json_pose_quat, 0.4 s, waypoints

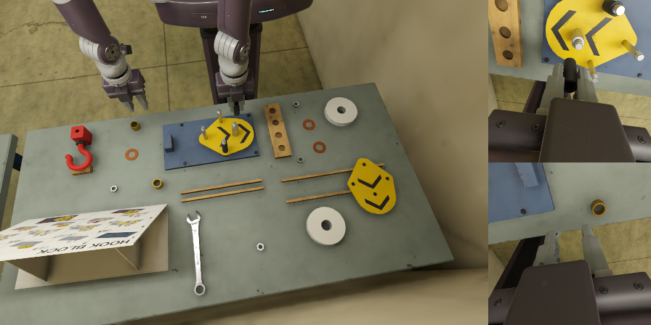R 266 -332 147, -1 1 -100, 0 -100 -1, 32. L 319 -41 155, 1 1 -100, 0 -100 -1, 18. Base. Camera 788 -87 816, -39 6 -92, 15 99 0
{"right": {"position": [0.266, -0.332, 0.147], "rotation": [0.003, -1.000, -0.002, 0.003], "gripper": 0.032}, "left": {"position": [0.319, -0.041, 0.155], "rotation": [0.003, -1.000, 0.000, -0.004], "gripper": 0.018}, "base": [0.000, 0.000, 0.000]}

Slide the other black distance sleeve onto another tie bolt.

{"right": {"rotation": [0.002, -1.000, -0.002, 0.003]}, "left": {"position": [0.282, -0.095, 0.159], "rotation": [0.000, -1.000, 0.000, -0.001], "gripper": 0.000}}
